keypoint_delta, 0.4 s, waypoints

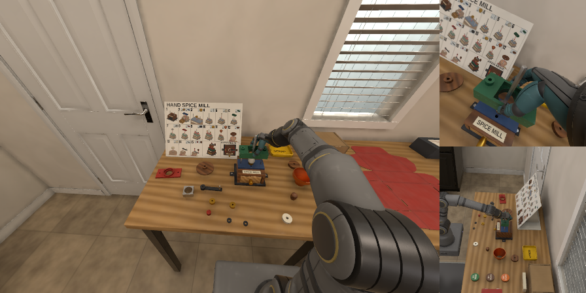R 147 407 482, -41 91 2, 6 0 100, 50, tips 13 9 105, 20 71 105, 5 71 105. Base. Camera 571, 0 63 78, 100 0 0

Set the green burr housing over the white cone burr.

R500512500502501514500501484t503534491i499482498m500483496 B500500500
